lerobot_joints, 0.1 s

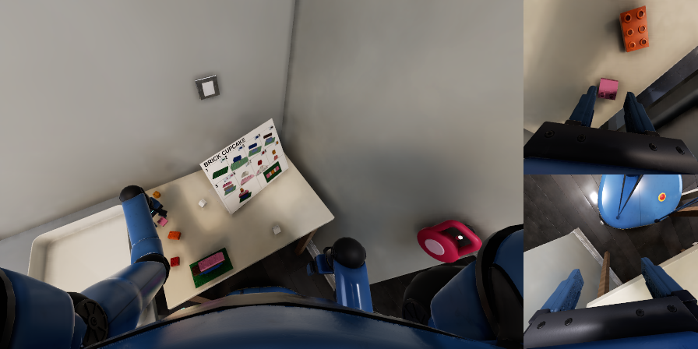R joints 4 -35 142 0 -107 -4, 215 -225 169, 0 0 -100, 0 100 0, 94. L joints 29 19 69 0 -87 27, 486 445 47, 0 0 -100, -83 55 0, 46. Torso joints 729. Base. Camera 102 -4 904, 58 -3 -82, -6 -100 0
{"right_j1.pos": 3.7, "right_j2.pos": -35.2, "right_j3.pos": 142.2, "right_j4.pos": 0.0, "right_j5.pos": -107.0, "right_j6.pos": -3.7, "right_grip.pos": 100, "left_j1.pos": 29.5, "left_j2.pos": 18.5, "left_j3.pos": 69.1, "left_j4.pos": 0.1, "left_j5.pos": -87.4, "left_j6.pos": 27.0, "left_grip.pos": 49, "t1.pos": 728.6, "forward.pos": 0.0, "left.pos": 0.0, "turn_left.pos": 0.0}

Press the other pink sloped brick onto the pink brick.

{"right_j1.pos": 3.7, "right_j2.pos": -35.2, "right_j3.pos": 142.1, "right_j4.pos": 0.0, "right_j5.pos": -107.0, "right_j6.pos": -3.7, "right_grip.pos": 100, "left_j1.pos": 29.1, "left_j2.pos": 18.9, "left_j3.pos": 67.1, "left_j4.pos": 0.0, "left_j5.pos": -85.8, "left_j6.pos": 27.3, "left_grip.pos": 49, "t1.pos": 728.6, "forward.pos": 0.2, "left.pos": 0.0, "turn_left.pos": 0.0}
